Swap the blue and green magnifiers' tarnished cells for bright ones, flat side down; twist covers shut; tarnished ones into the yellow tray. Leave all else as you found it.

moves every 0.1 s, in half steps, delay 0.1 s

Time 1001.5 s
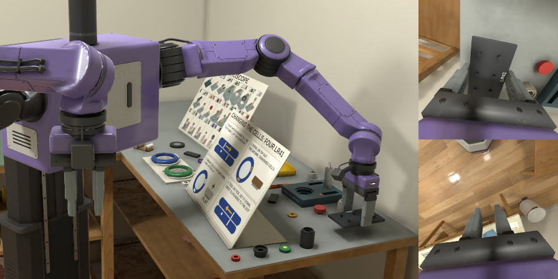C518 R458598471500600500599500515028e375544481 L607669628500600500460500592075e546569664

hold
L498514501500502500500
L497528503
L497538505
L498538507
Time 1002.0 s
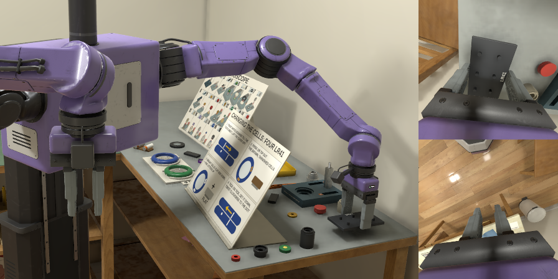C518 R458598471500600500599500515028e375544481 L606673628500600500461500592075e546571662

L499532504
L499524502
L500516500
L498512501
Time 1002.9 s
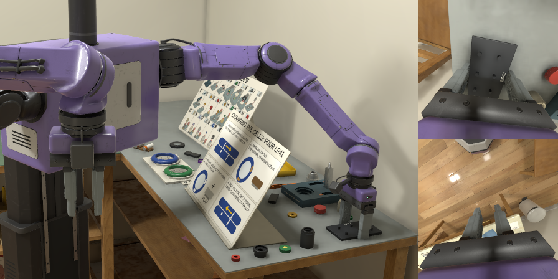C518 R458598471500600500599500515028e375544481 L606679629500600500461500592075e547574661

L501502502500500500511
hold
hold
hold
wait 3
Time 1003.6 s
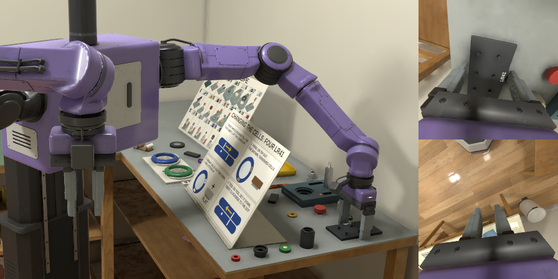C518 R458598471500600500599500515028e375544481 L606679629500600500461500592086e547574661

hold
L499478498
L500454500
L500428500
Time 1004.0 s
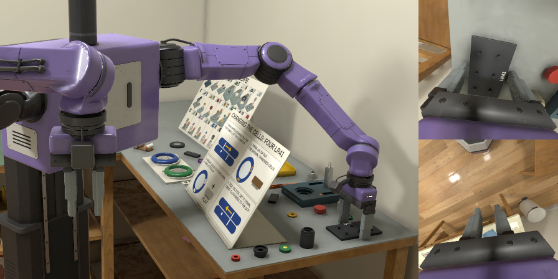C518 R458598471500600500599500515028e375544481 L606676629500600500461500592086e546572662

L498412501
L498396501
L499392498
L500418500
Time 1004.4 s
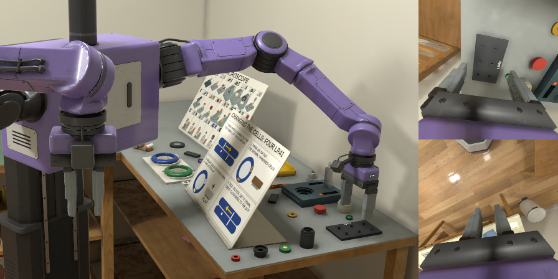C518 R458598471500600500599500515028e375544481 L606662629501600500461500592086e544567667

hold
hold
hold
hold
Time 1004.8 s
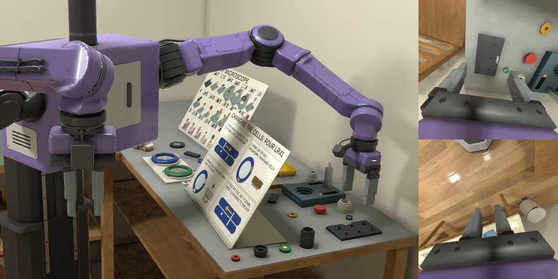C518 R458598471500600500599500515028e375544481 L606654629500600500461500592086e542564670

R500500500500500500540
R498500501500500500540
R500500500500500500540
R500500500500500500525
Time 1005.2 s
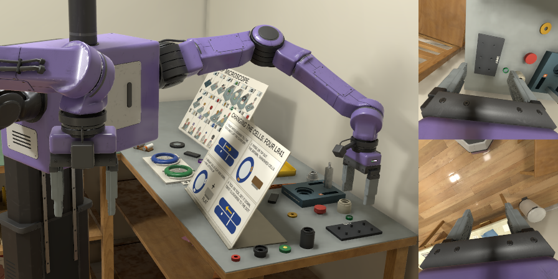C518 R458598471500600500599500515068e375544481 L606654629500600500461500592086e542564670

hold
hold
hold
hold
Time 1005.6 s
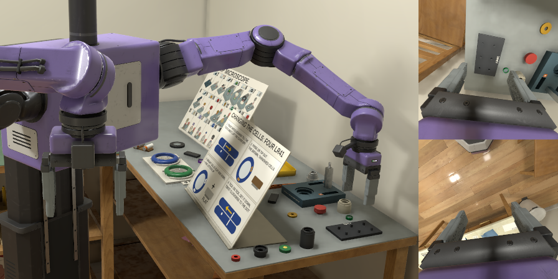C518 R458598471500600500599500515094e375544481 L606654629500600500461500592086e542564670

hold
hold
hold
hold
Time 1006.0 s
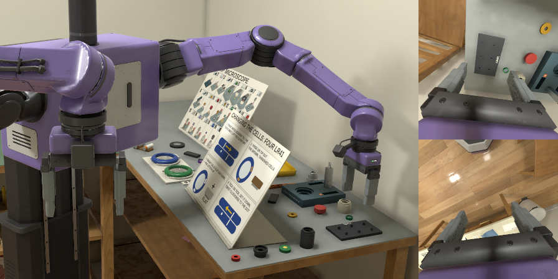C518 R458598471500600500599500515094e375544481 L606654629500600500461500592086e542564670

hold
hold
hold
hold
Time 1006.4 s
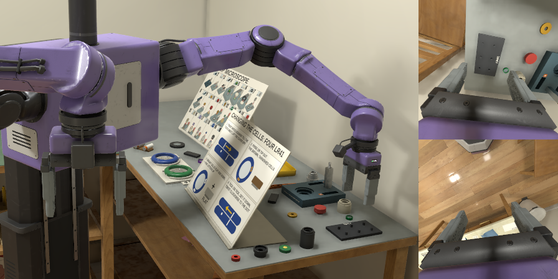C518 R458598471500600500599500515094e375544481 L606654629500600500461500592086e542564670

done
